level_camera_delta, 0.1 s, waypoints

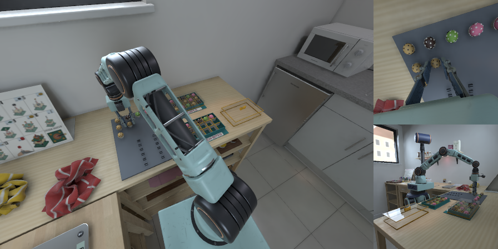R -333 583 531, 0 100 1, 90 -1 44, 34. Base. Camera 626, 0 75 66, 100 0 0

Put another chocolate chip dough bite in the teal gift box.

R500500500500500499492 B500500500
